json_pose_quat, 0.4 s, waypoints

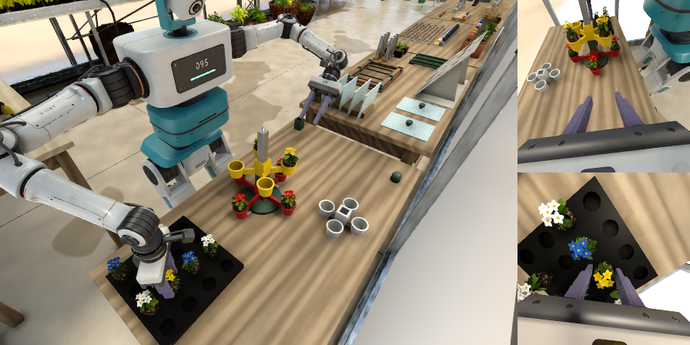R 415 -421 55, 0 0 -100, 71 -70 0, 53. L 360 334 175, 0 -71 -71, -100 0 0, 54. Base. Camera 787 -501 749, -46 56 -69, 77 64 0
{"right": {"position": [0.415, -0.421, 0.055], "rotation": [0.001, -0.923, -0.385, -0.002], "gripper": 0.053}, "left": {"position": [0.360, 0.334, 0.175], "rotation": [0.270, 0.654, -0.653, 0.271], "gripper": 0.054}, "base": [0.000, 0.000, 0.000]}

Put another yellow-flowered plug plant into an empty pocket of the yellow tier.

{"right": {"gripper": 0.047}, "left": {"rotation": [0.272, 0.653, -0.655, 0.267]}}
